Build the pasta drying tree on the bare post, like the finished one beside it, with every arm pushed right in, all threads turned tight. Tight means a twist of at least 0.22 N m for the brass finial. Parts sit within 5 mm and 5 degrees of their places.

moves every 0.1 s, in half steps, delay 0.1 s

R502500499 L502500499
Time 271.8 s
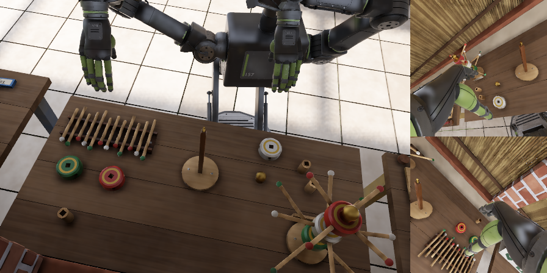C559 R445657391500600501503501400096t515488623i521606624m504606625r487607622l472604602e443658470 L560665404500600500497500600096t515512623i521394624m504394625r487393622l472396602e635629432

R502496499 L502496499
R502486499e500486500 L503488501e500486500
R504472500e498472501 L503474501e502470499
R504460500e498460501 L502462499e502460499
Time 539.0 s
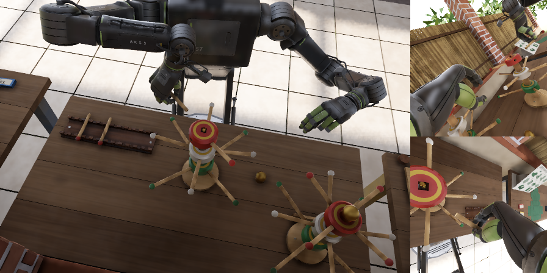C559 R487689398517591537426536444007t515535625i524557626m506557625r490543556l478542551e421628401 L587684370440572465560570540029t515475625i523431625m506431625r490460566l478461559e632713453

R524512480501516506500e543486487
R519512478
R512510483
R506506493499500498500
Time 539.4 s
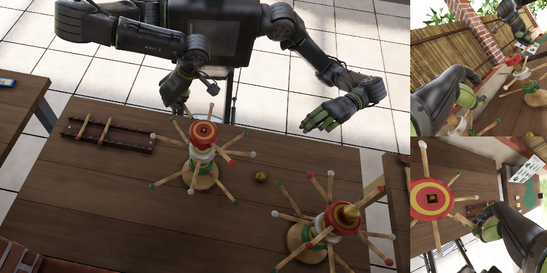C559 R492691393517592536419533453007t515535625i524557626m506557625r490543556l478542551e431623399 L587685370440572465560570540029t515475625i523431625m506431625r490460566l478461559e632713453

R501502497
hold
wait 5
R500500500
R501500497t501513495m500494497
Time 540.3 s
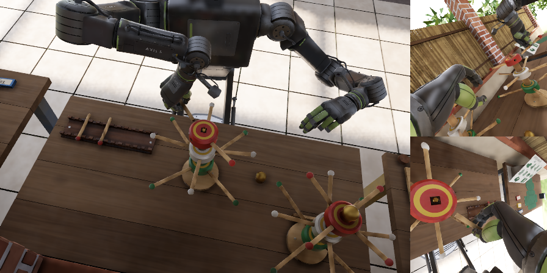C559 R493692392517592536419534452007t515535625i524557626m506557625r490543556l478542551e432623398 L587684370440572465560570540029t515475625i523431625m506431625r490460566l478461559e632713453

R502502495
R504502494
R503500497
R501498497
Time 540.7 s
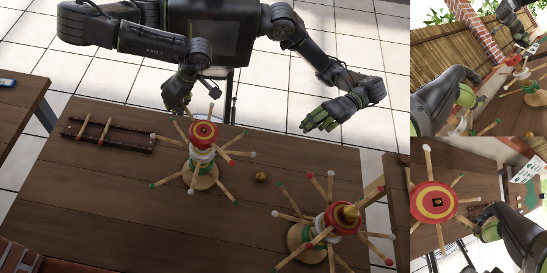C559 R494692391517592536419534453007t515535624i524557626m506557625r490543556l478542551e433624398 L587685370440572465560570540029t515475625i523431625m506431625r490460566l478461559e632713453

R501498497
R503500497
R503500497
R501498497
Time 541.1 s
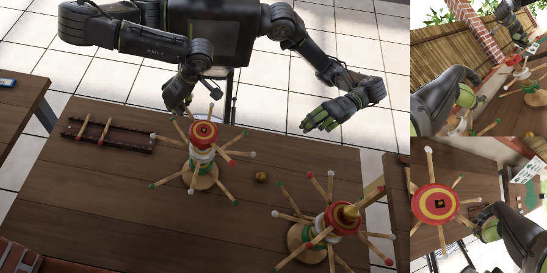C559 R494691390517592536419534453007t515535624i524557626m506557625r490543556l478542551e433624397 L587684370440572465560570540029t515475625i523431625m506431625r490460566l478461559e632713453

hold
R500500500
R500500500
hold
R497500503
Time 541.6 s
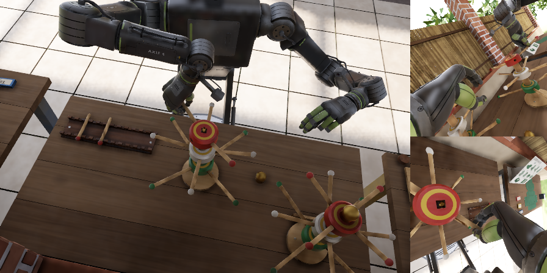C559 R495691390517592536419534452007t515535624i524557626m506557625r490543556l478542551e434623397 L587684370440572465560570540029t515475625i523431625m506431625r490460566l478461559e632713453

R494502507
R494502507
hold
hold
hold
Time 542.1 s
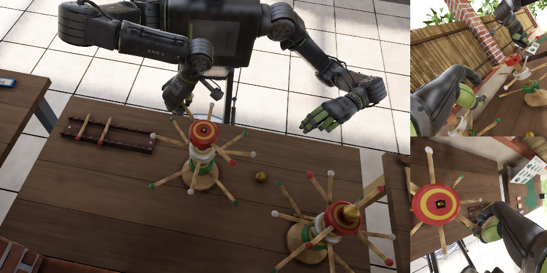C559 R495691390517592536419534453008t515534624i524558626m507557625r490543556l478542551e433624397 L587685370440572465559570540029t515475625i523431625m506431625r490460566l478461559e632713453

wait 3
R497500503t500507498i499497499m500497499
R498500501t499500500i500499500m500499500
Rt500498500i500502500m500502500
Rt500496500i500504500m500504500
Rt500496500i500505500m500505500
Rt500497500i500505500m500504500
Rt500499500r500499502l500499501
Rr500498506l501498505
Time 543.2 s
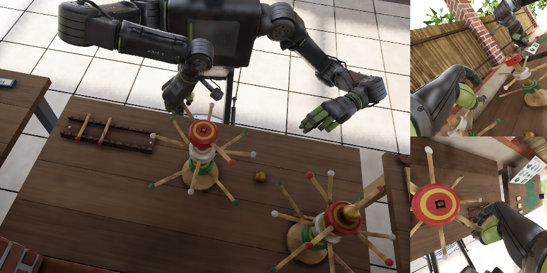C559 R494691390517592536419534453018t515530624i524563626m507562625r490543556l478542551e433624397 L587685370440572465560570540029t515475625i523431625m506431625r490460566l478461559e632713453

Rm500501500r500499504l501497505
Rr500499507l501498506
Rl500500503
Rr500499505l500500503
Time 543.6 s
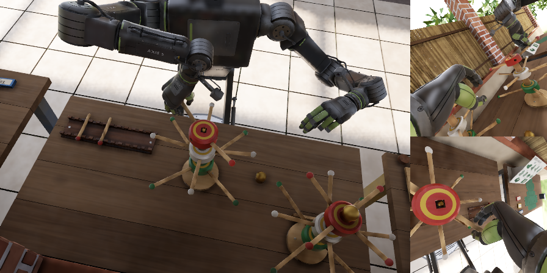C559 R494691390517592536419534452019t515530624i524564626m507564625r490541561l479539556e433624397 L587685370440572465560570540029t515475625i523431625m506431625r490460566l478461559e632713453

Rt500495500i500505500m500506500r500500502
R498496501 L495500502499504498500
R497488497l501500501 L488498503496512495500
R492476488t500498500 L478496505491526491500
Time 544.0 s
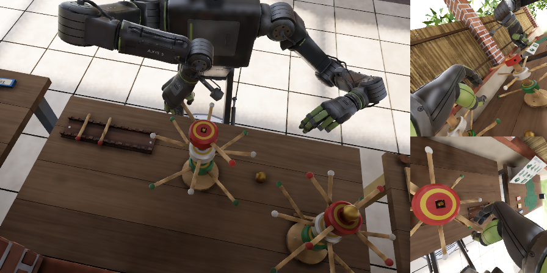C559 R494691390517592536419534452027t515526624i524568626m507568625r490540566l478539559e433623397 L586685371440572466560569539029t515475625i523431625m506431625r490460566l478461559e632713453

R486468480498496496500t500506500i500494500m500495500 L466494507489538485500
R473468464498486490500t500505500 L454490510483546481500
R460478450498474481500t500505500i500494499m500495500 L445488514479550479500
R448496438497464473500t500501500m500499500 L438484517477552479500
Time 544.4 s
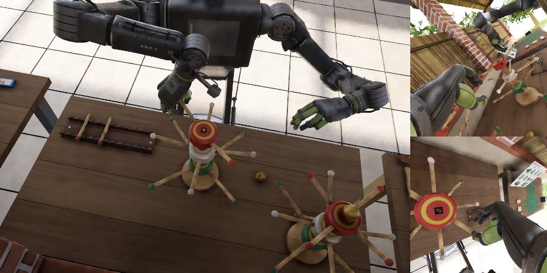C559 R491685385518592536422536448021t515529624i524564626m507566625r490540566l479539559e428623400 L580683372439575475575565515029t515475625i523431625m506431625r490460566l478461559e634709443

R435510431495454469500t500505499i499497499m500498499r500500499l500500499 L433482522476552480500
R429526431496450471500t500502500i500499500m500497500r500500501l500500501 L428480526472550482500
R425540437494450472500t500503499i500499500m500498499r500500499l499500500e423564539 L426478530470550483500
R420556444492448473500t500500501i500501501m500499501r500500501l500500501 L420476532468550484500
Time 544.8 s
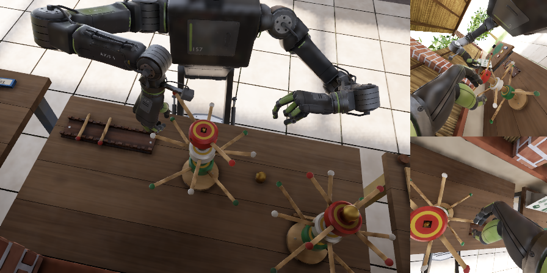C559 R478686371525588541452548427014t515533624i523561625m507563625r490540566l479539559e410636406 L565680377444581483582551473029t515475625i523431625m506431625r490460566l478461559e630704426

R419568453489446476500t500503500i500499500m500499500r500500499l500500499 L415474534467548484500
R421578466489448481500t500498500i500501500m500501500r500500501l501500500 L408474540465546485500
R422584478488448483500t500499500m500499500 L405474541464546488500
R423590491486450484500i500501500 L402476545462546489500
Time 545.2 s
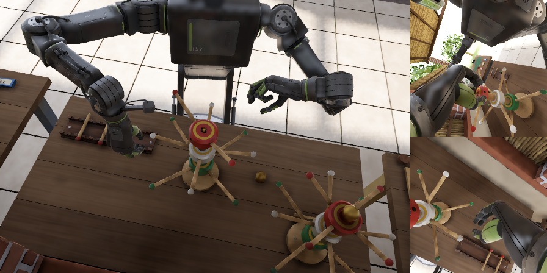C559 R461701360524586546493548413012t515534624i524561625m507562625r490540566l479539559e397650415 L547675385448583482569529434029t515475625i523431625m506431625r490460566l478461559e619698407

R426594501486450484500 L398478546458546490500
R430594514485450487500e473536547 L394482548457544493500
R433590526482452489500 L396488547457542493500
R437588540480450489500m500501500 L395492550457542493500e416434450
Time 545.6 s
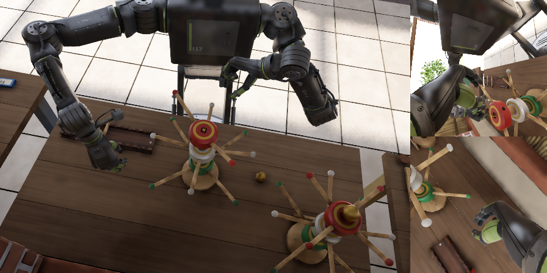C559 R444721360517588545531539413014t515532624i524562625m507561625r490540566l479539559e390661425 L524671394447581474543500410029t515475625i523431625m506431625r490460566l478461559e599690390

R442584551479450492500 L396500547456540496500e432418463
R448578563479448492500 L399510544454540497500e441410472
R453570576478448495500 L402518540454540497500e441404481
R460558586474448496500 L407530533454538497500e433422489
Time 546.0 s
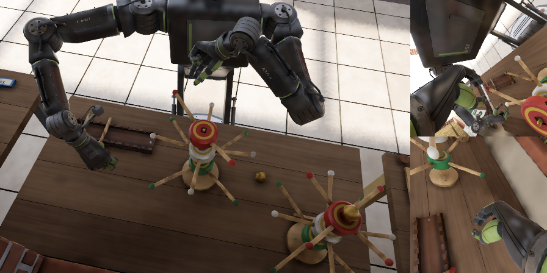C559 R430740371508593536565523427015t515532624i524562625m507562625r490540566l479539559e385667437 L501671404441573465512466407029t515475625i523431625m506431625r490460566l478461559e582672381

R467548596474446496500 L412544529454538497500e421450496
R473534605473446499500 L417558525454538497500e423472500
R482520605474450501500 L427568518453538497500e436466505
R489508597477456502500 L438574508455536498500e456444509
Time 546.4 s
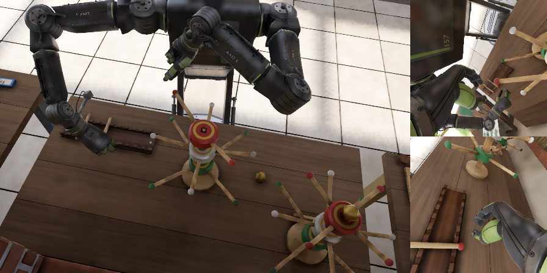C559 R422751391499598519589510455015t515532624i524562625m507562625r490540566l479539559e382666453 L480680411433562460485435425029t515475625i523431625m506431625r490460566l478461559e565659380

R494500584478464501500 L452576500461532500500e468438512
R499500560485476500500 L466566487470522501500e476458511
R499498531494486501500 L477548478483514501500e488490503
R501500513 L486536469494506501500e497510499
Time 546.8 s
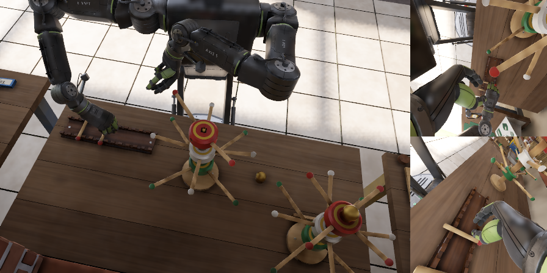C559 R420752408495600502598505479015t515532624i524562625m507562625r490540566l479539559e382662469 L468695411424550459470417454029t515475625i523431625m506431625r490460566l478461559e557648382

R501500502500498500500 L491526467498502501500
L493520470
L493516475
L496512482
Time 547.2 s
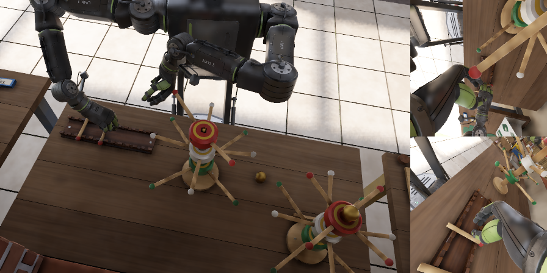C559 R420752410495600501598505482015t515532624i524562625m507562625r490540566l479539559e382661470 L464701405423549460469415458029t515475625i523431625m506431625r490460566l478461559e557650382

L499506489
R503500501
hold
hold
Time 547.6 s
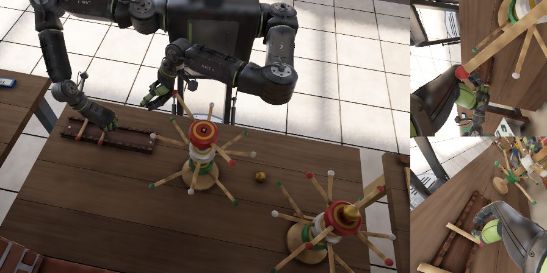C559 R420752410495600501598505482015t515532624i524562625m507562625r490540566l479539559e382662470 L464703402423549460469415457029t515475625i523431625m506431625r490460566l478461559e557652381

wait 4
R503498501 L503500503
hold
L503498501
hold
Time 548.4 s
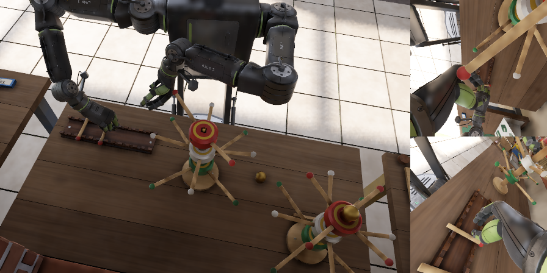C559 R420752410495600501598505482015t515532624i524562625m507562625r490540566l479539559e382661470 L464703402423549460469415457029t515475625i523431625m506431625r490460566l478461559e557652381

hold
L505500498
L508500494
L513500490
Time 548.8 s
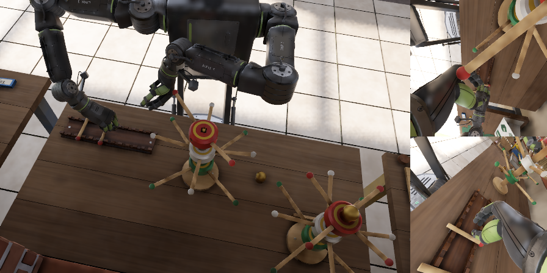C559 R420752410495600501598505482015t515532624i524562625m507562625r490540566l479539559e382661470 L464703402423549459469415457029t515475625i523431625m506431625r490460566l478461559e557652381

L516500486
L514502483
L512504483
L513506481
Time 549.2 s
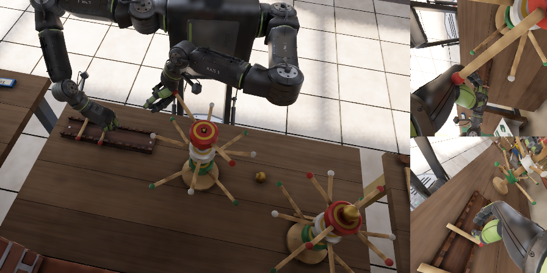C559 R420752410495600501598505482015t515532624i524562625m507562625r490540566l479539559e382661470 L466703399423549460469415457029t515475625i523431625m506431625r490460566l478461559e561652381

L517506475
R504500498 L516506473
L517506475
L517506475
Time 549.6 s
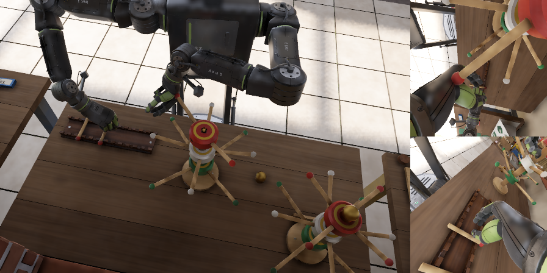C559 R420752410495600501598505482015t515532624i524562625m507562625r490540566l479539559e382661470 L468704396424549458469415458029t515475625i523431625m506431625r490460566l478461559e563652381

L515508475
L514506478
L512504483
L511504486t499501500
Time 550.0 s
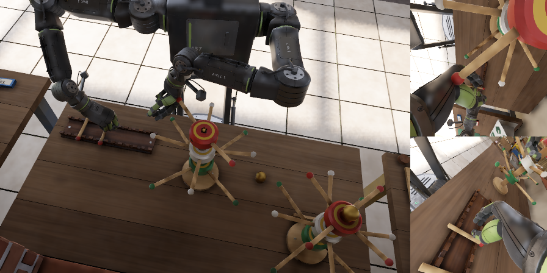C559 R420752410495600501598505482015t515532624i524562625m507562625r490540566l479539559e382661470 L470704393424549457469415458029t515475625i523431625m506431625r490460566l478461559e566653380

hold
hold
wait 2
R497504499 L507502490
R491508500 L505502496t500500499
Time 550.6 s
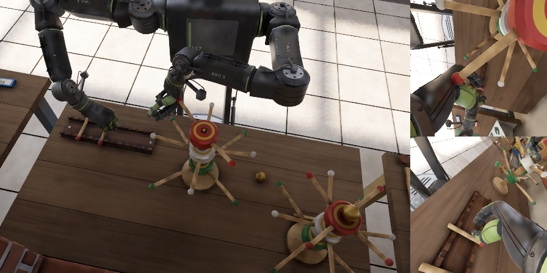C559 R420752410495600501598505482015t515532624i524562625m507562625r490540566l479539559e382661470 L470704392425549456469415458030t515476625i523431625m506431625r490460566l478461559e566653380

R483514501 L501498506
R477520502 L499492518
R481524502 L507478534503504503500
R490526502 L518464545503498503500t500500501
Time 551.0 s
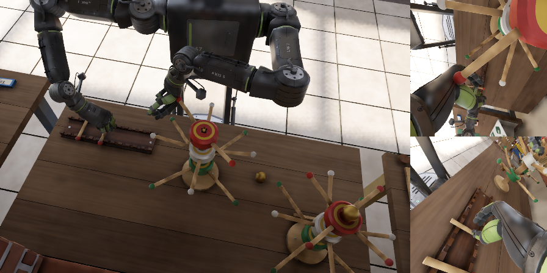C559 R416755410495600501598505482015t515532624i524562625m507562625r490540566l479539559e382662470 L470704394424549458469415458030t515476624i523431625m506431625r490460566l478461559e565652380

R499526503 L526454539503486501500
R501524502 L529446524503472497500
R503518501 L520442506505458496500
R502512499t500505500i500496500m500495500 L511442491505446496500e476422524
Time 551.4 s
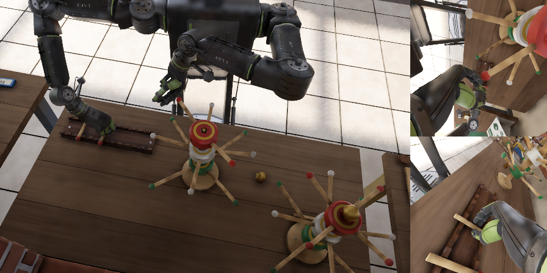C559 R414760411495600501598505482015t515532624i524562625m507562625r490540566l479539559e382663466 L475694401429550451473416453030t515476625i523431625m506431625r490460566l478461559e565645382

L510446484504440494500e477392541
Rt500505500i500496500m500495500 L514450483504438494500e480382557
Rt500501500i500499500m500499500 L518456481505440496500e486396561
Rt501506498i499498499m499497498r500500499l500500499 L520458482505440498500e486426550
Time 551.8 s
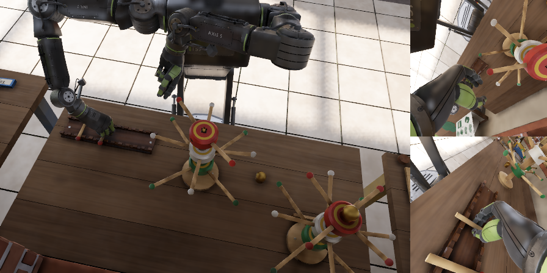C559 R414762411495600501598505482009t515535625i524559625m507559626r490540566l479539559e382663465 L478683398459556428492419442030t515476625i523431625m506431625r490460566l478461559e560624390

Rt501511496i499496498m499495497r500500497l500500497 L523464483504440498500e486456533
Rt501513495i499494498m499493497 L527468481504440498500e487472525
Rr500500497l501500497 L531472481504440498500e490482518
Ri499494498m500493497r500500497l501501497 L534478482504438498500e493492510
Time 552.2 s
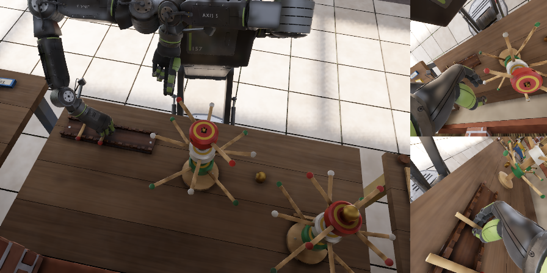C559 R414762411495600501598505482008t515536624i524559625m506559625r490540564l479539557e382663465 L484675393496559419518421441030t515476625i523431625m506431625r490460566l478461559e558612399

Rr500500497 L537482481501438497500
Rr500500497l500500498 L542486481501440497500
Rr500500497l500500498 L545488482501440497500
L546492481501438497500e507506492
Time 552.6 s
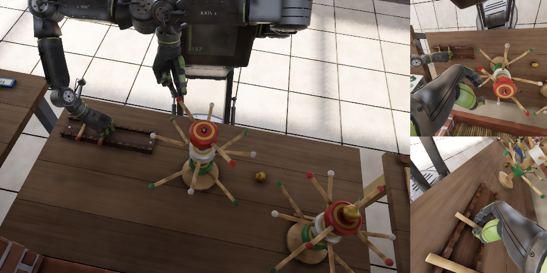C559 R414762411495600501598505482007t515536624i524558625m506558625r490540560l479540554e382663465 L493671389534561428541422453030t515476625i523431625m506431625r490460566l478461559e557610401

R503500501r500501497l500501498 L547496483501438497500e510514484
L552500483501440497500e516522477
L553502482500440496500e520518482
L556506483500440496500e521500497
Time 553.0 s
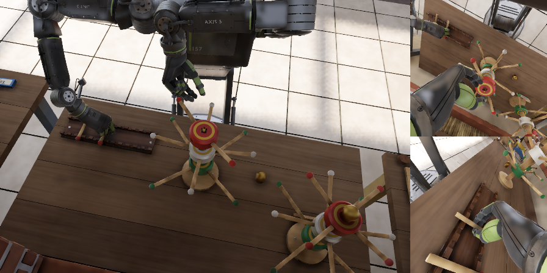C559 R414762411495600501598505482007t515536624i523558625m507558625r490541557l479541552e382663465 L505669386564560452556421476030t515476625i523431625m506431625r490460566l478461559e560613398

Rr499501499l500501499 L556508483498440496500e525490506
L559508484498438496500e529494502
L561510485500438496500e533502496
Rr500502499 L561512485502440495500e535506495
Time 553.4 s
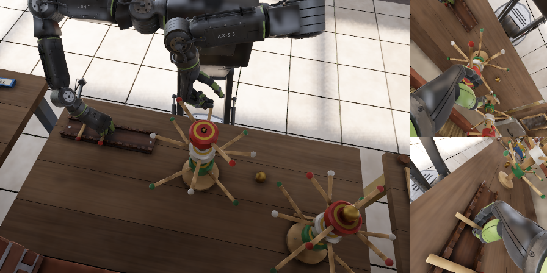C559 R414762411495600501598505482007t515536624i523558625m507558625r490542556l478541551e382663465 L518671383581558487559419503030t515476625i523431625m506431625r490460566l478461559e566612398

L561514485502440495500e540508495
L562516487502440495500e541508494
L562518487502440495500e545508497
L564518486502440495500e548508498
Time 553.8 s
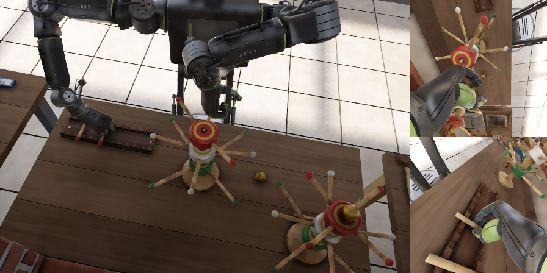C559 R414762411495600501598505482007t515536624i523558625m507558625r490543556l478542551e382663465 L531674381580554526548417527030t515476625i523431625m506431625r490460566l478461559e574614396

L565516488502442495500e548510500
L564516491504442494500e549512502
L562518492504440494500
L562518492505440496500
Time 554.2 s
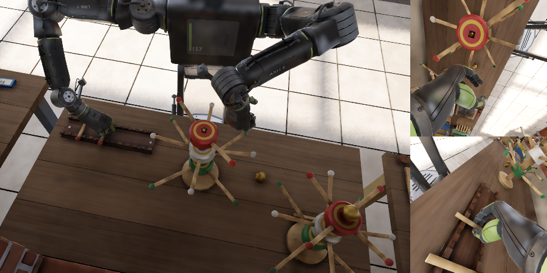C559 R415762411495600501598505482007t515536624i523558625m507558625r490543556l478542551e382663465 L544677379562550561528414543030t515476625i523431625m506431625r490460566l478461559e585616396

L561520494506440495500
L561518494506440495500
L557516496506440495500
L556516497506440495500
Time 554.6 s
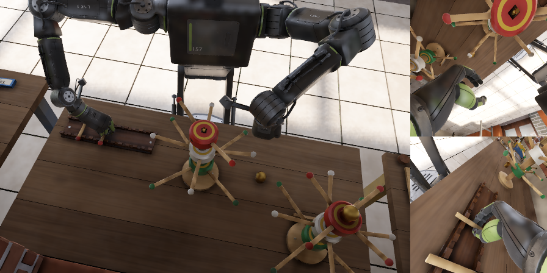C559 R415762411495600501598505482007t515536624i523558625m507558625r490543556l478542551e382663465 L555681378529544585503411545030t515476625i523431625m506431625r490460566l478461559e598621397

L555516499507442497500e563528517
L553516500509442496500e571542520
L551514501510442498500e568542524
L547514501508440499500e568540533
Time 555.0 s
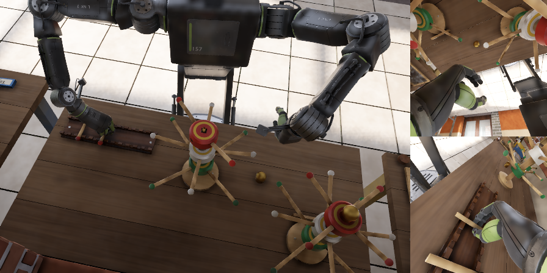C559 R415762411495600501598505482007t515536624i523558625m507558625r490543556l478542551e382663465 L565684378489538592481409536030t515476625i523431625m506431625r490460566l478461559e612627401

L544512504508440499500e563536537
L542510505511442499500e564542543
L539510504512440501500e561544547
L537510505510440502500e558542555
